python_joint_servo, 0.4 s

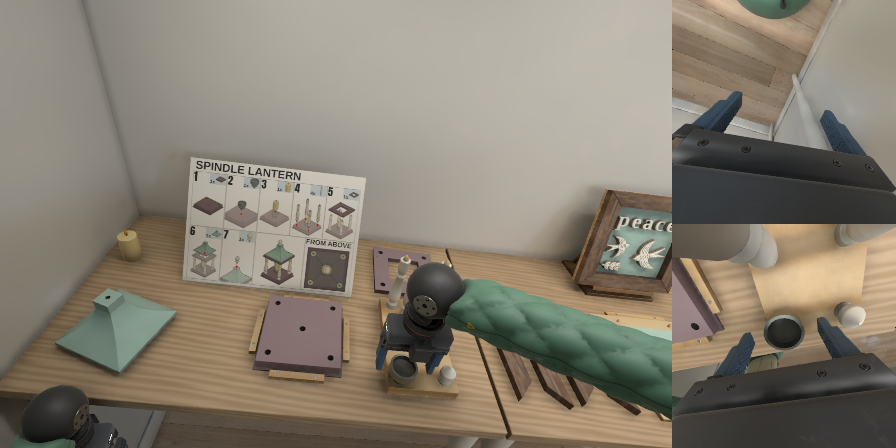R joints 83 91 -97 138 -101 80 -123, 456 -451 929, 0 -1 -100, -16 -99 1, 88. L joints -15 0 -11 130 -3 -115 10, 429 150 677, 0 0 -100, 0 100 0, 110. Torso joints 693. Camera 108 -199 1528, 79 -17 -59, -13 -98 12
right.servo_j([1.440, 1.589, -1.699, 2.407, -1.769, 1.403, -2.151])
right.gripper.move(0.088)
left.servo_j([-0.265, -0.004, -0.199, 2.262, -0.060, -2.001, 0.166])
left.gripper.move(0.110)
torso.move(0.693)

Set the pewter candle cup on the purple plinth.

right.servo_j([1.420, 1.583, -1.710, 2.401, -1.793, 1.380, -2.144])
